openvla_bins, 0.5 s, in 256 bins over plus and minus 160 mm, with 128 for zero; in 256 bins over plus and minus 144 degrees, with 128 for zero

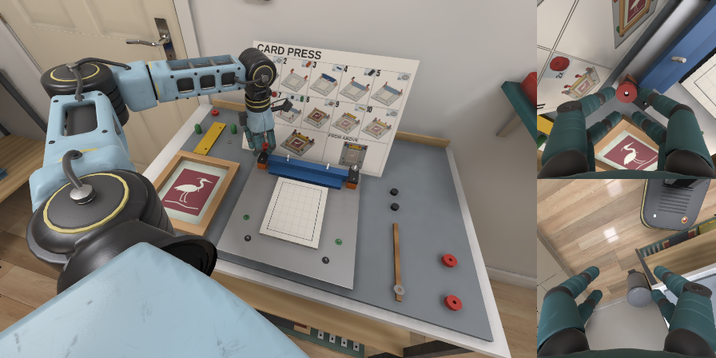R 429 337 216, 0 64 77, -77 -49 41, 70, tips 19 -43 131, 19 43 131, -19 43 131, -19 -43 131. L -25 -89 674, 0 64 77, 39 71 -59, 28, tips 19 22 130, 19 -23 131, -19 -15 128, -19 15 128. Base. Head 47 50. Camera 535, 0 -64 -77

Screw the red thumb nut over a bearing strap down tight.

128 128 128 128 128 128 160 128 128 128 128 128 128 128 128 128 128 128 128 138 133 124 128 102 98 70 128 129 128 128 128 128 128 125 129 128 130 128 128 128 128 128 128
